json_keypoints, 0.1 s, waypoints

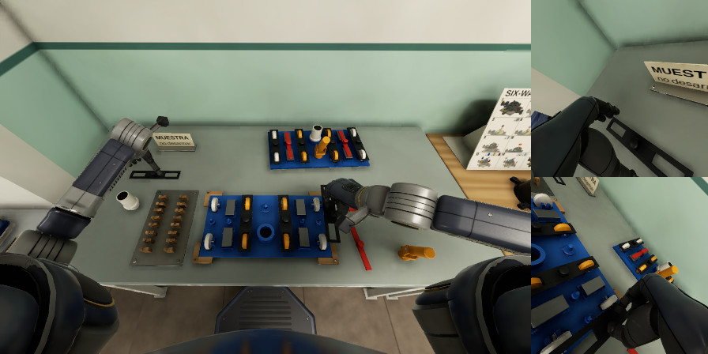R 356 -186 932, 0 -1 -100, 91 43 0, 6, tips 15 30 125, 16 59 126, 7 44 65, -10 42 58, -22 41 53. L 535 415 897, 0 -1 -100, -51 -86 1, 96, tips 15 12 123, 21 -104 125, 4 -106 125, -13 -107 121, -28 -104 102. Base. Head 0 55. Camera 105 0 1445, 57 0 -82, 0 -100 0
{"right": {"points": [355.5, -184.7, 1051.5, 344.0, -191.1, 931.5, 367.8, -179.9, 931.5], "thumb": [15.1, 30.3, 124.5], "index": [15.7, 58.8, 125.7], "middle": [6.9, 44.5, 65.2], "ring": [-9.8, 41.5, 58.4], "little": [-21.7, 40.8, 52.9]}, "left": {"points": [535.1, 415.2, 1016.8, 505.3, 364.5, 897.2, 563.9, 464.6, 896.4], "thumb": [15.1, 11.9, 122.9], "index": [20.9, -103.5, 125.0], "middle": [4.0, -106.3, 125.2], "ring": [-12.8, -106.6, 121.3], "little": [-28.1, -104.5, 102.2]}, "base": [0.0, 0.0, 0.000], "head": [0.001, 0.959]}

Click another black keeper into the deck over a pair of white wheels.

{"right": {"points": [347.8, -173.1, 1044.9, 339.1, -177.7, 924.9, 356.7, -168.2, 924.9], "thumb": [15.0, 37.6, 122.2], "index": [16.6, 51.4, 123.4], "middle": [6.8, 44.5, 65.2], "ring": [-9.9, 40.9, 59.1], "little": [-21.1, 40.0, 53.5]}, "left": {"points": [536.1, 414.8, 1016.4, 506.3, 364.2, 896.8, 565.1, 464.2, 896.1], "thumb": [15.2, 11.6, 123.2], "index": [21.1, -105.1, 124.5], "middle": [4.1, -106.5, 125.2], "ring": [-12.8, -106.7, 121.6], "little": [-27.9, -104.3, 102.4]}, "base": [-0.5, 0.3, 0.000], "head": [0.000, 0.958]}
